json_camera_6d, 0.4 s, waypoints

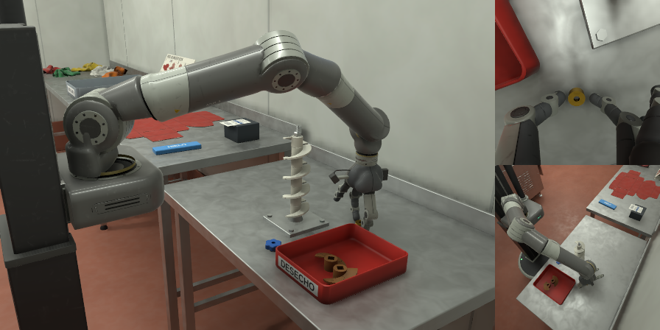R 325 156 1312, 1 93 37, -14 -36 92, 44, tips 0 -34 176, 30 124 157, 0 32 178, -30 124 157. Camera 610, -1 -94 -33
{"arm": {"position": [0.325, 0.156, 1.312], "rotation": [-0.990, 0.060, -0.129, -0.142, -0.360, 0.922], "gripper": 0.044, "thumb": [0.000, -0.034, 0.176], "index": [0.030, 0.124, 0.157], "middle": [0.000, 0.032, 0.178], "ring": [-0.030, 0.124, 0.157]}}

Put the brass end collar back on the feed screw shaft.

{"arm": {"position": [0.325, 0.157, 1.312], "rotation": [-0.989, 0.066, -0.132, -0.147, -0.363, 0.920], "gripper": 0.011, "thumb": [0.000, -0.018, 0.176], "index": [0.030, 0.124, 0.157], "middle": [0.000, 0.015, 0.178], "ring": [-0.030, 0.125, 0.158]}}
